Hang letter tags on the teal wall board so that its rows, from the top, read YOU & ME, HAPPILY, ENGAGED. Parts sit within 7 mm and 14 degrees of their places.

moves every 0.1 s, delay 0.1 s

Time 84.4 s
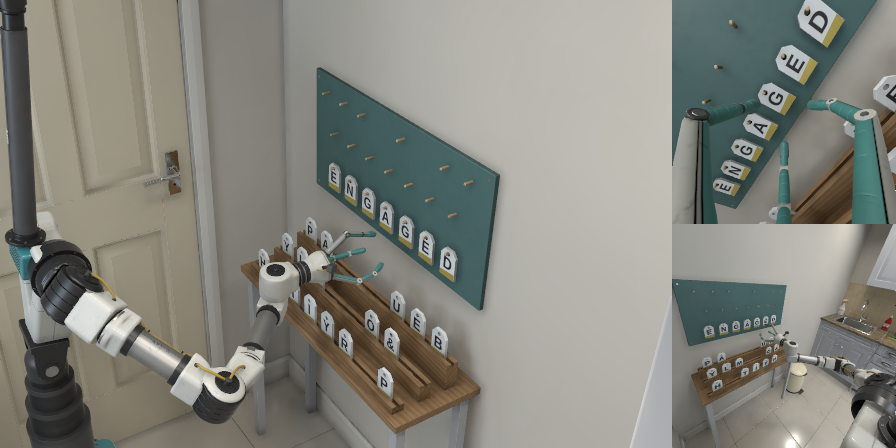C532 R525814722584503554498600499081t500453699i540524699m460524699e438827599

R449518541498500502500
R449518541498500502500
R449517541498500502500
R449518541499500502500
R449518540499500502500
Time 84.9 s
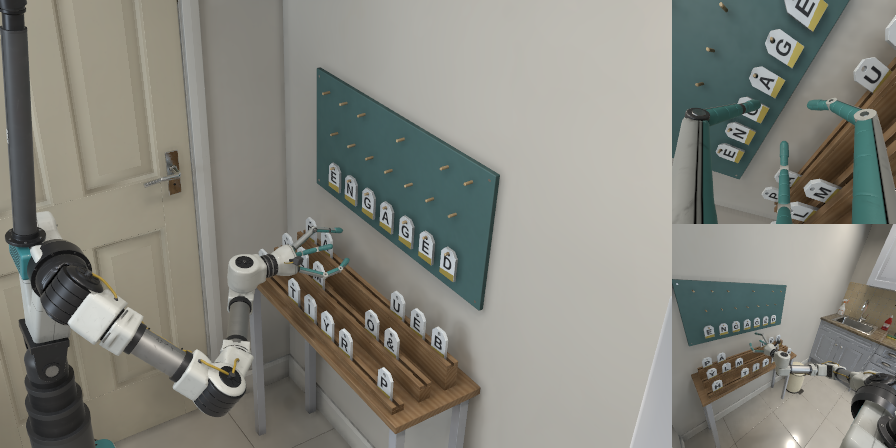C532 R503822740584506554495600496081t500453699i540524699m460524699e436837614

R449519541499500502500
R449518541499500502500
R449518541499500502500e484515543
R449517541
R449518540499500501500
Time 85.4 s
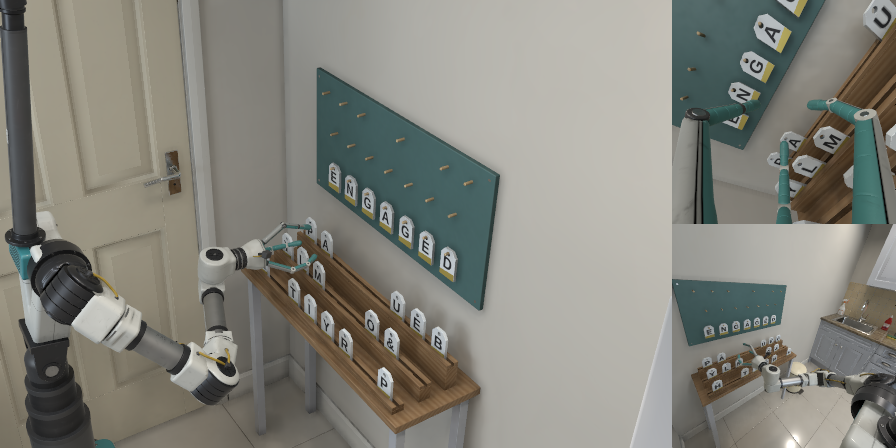C532 R479832760584510554491599495081t500453699i540524699m460524699e428847637

R449519541499500501500
R449519540
R450519540
R450521539
R453526537
